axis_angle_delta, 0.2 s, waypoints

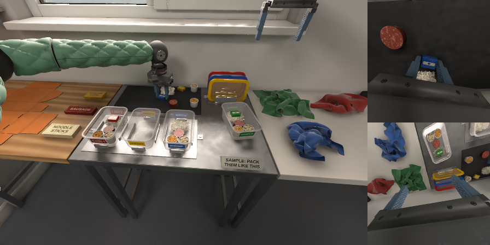R 710 -245 1138, 0 0 -100, 0 100 0, 110. L 800 169 840, 0 0 -100, 25 97 0, 40. Head 5 42. Camera 146 6 1268, 73 6 -68, 8 -100 0

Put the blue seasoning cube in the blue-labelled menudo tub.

right position: 0.0 0.0 0.0; rotation: -0.50 -0.86 -0.06 0.1
left rotation: -0.18 -0.21 -0.96 0.7; gripper: 3.7
